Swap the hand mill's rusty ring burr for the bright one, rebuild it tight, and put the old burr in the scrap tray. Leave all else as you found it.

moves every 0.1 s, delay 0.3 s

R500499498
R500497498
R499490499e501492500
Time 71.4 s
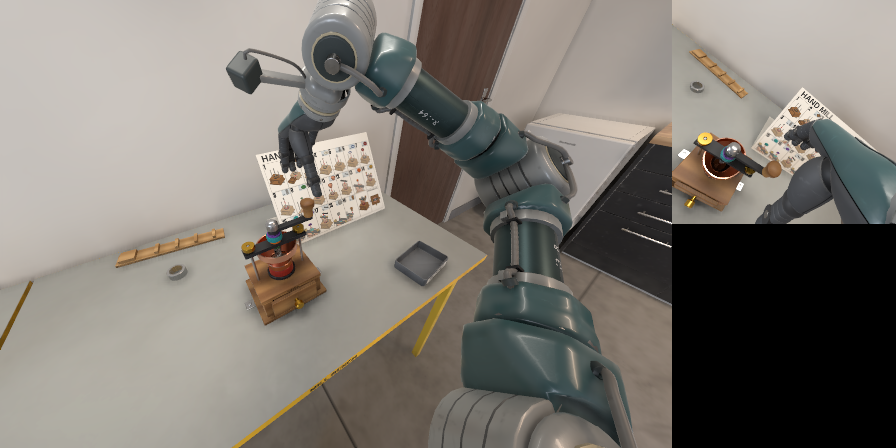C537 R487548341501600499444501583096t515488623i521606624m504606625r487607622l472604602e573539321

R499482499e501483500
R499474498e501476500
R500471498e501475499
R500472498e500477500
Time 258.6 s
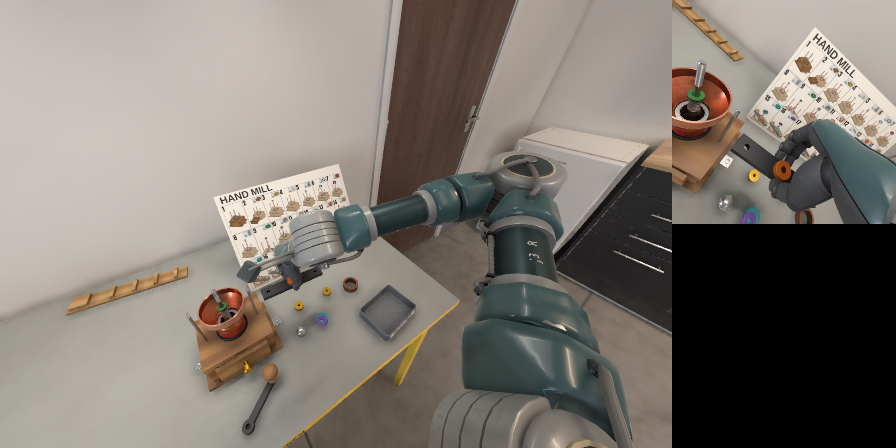C537 R478604326500600499444501583021t515528624i523565625m506564626r490540557l479540552e573544322

R461473480
R452485484e446477506
R449495487e445483504
R452501490e449490502
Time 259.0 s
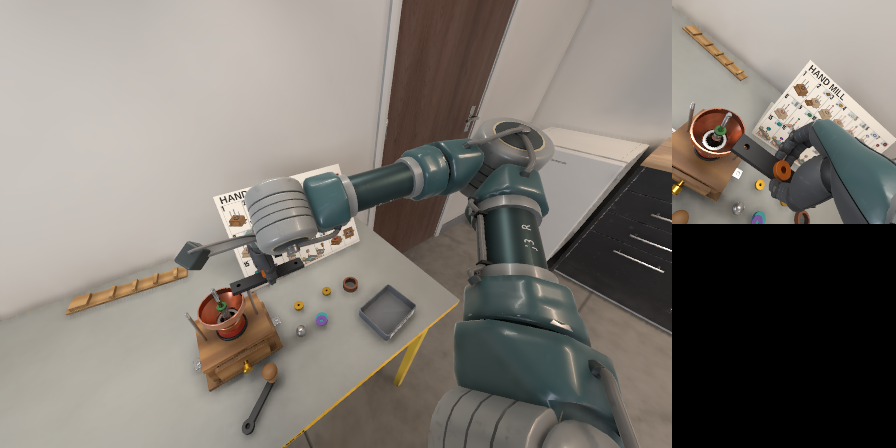C537 R468588318500600500445500584021t515528624i523565625m506564626r490542556l478541551e562533324

R459504492
R473507495
R485511497
R495508498
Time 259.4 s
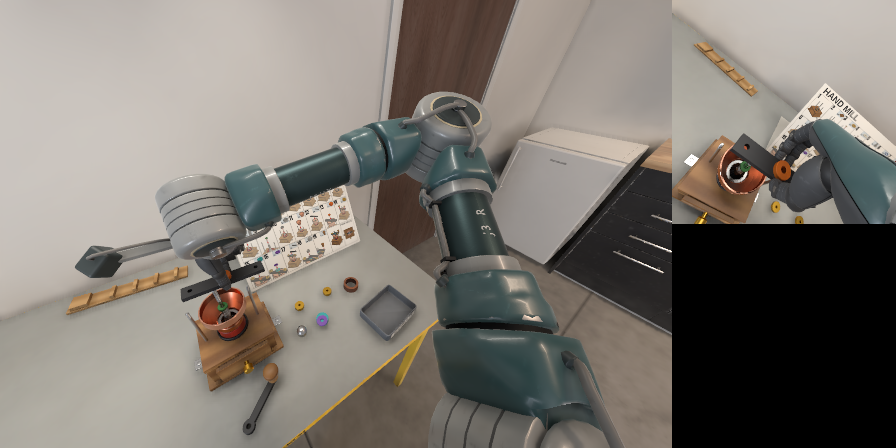C537 R449586313501600499445501584021t515528624i523565625m506564626r490543556l478542550e541526326

hold
R500500498
hold
hold
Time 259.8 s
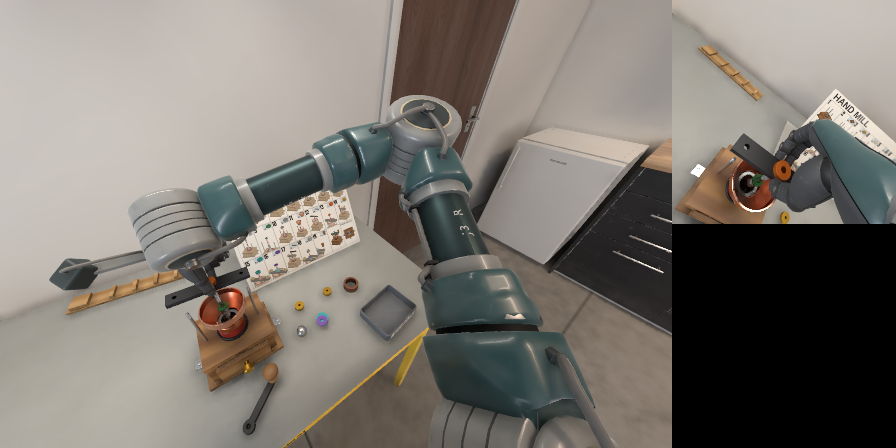C537 R443589313500600499445501584021t515528624i523565625m506564626r490543556l478542550e532527326

hold
R500504499500497500500
R500508500500495500500
R500513500500496500500
R499515500
R499518498
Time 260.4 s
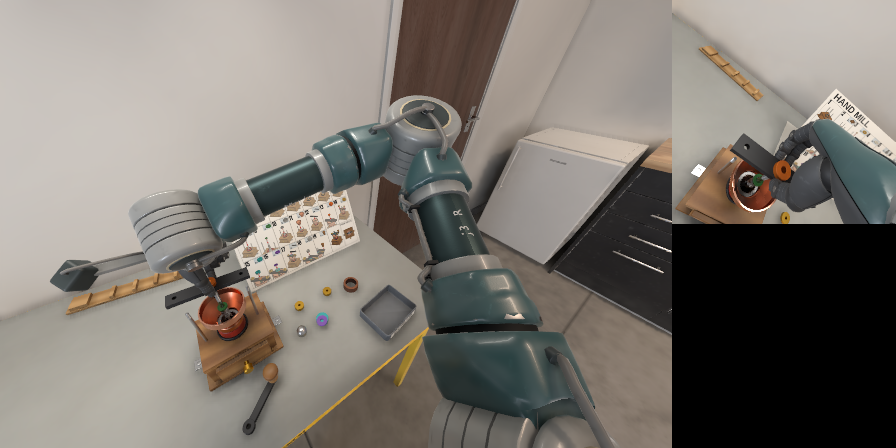C537 R443590312500600499445501583021t515528624i523565625m506564626r490543556l478542550e532528326

R500518498
R500518498
R500517499
R500516499
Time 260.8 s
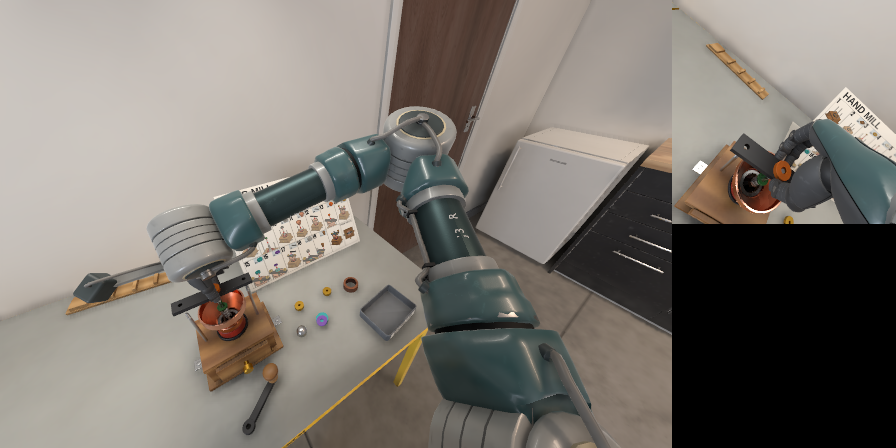C537 R443596313500600499441501581021t515528624i523565625m506564626r490543556l478542550e532531328

R500514498t500514496i500495499m500491496r499501500
R500508498
hold
hold
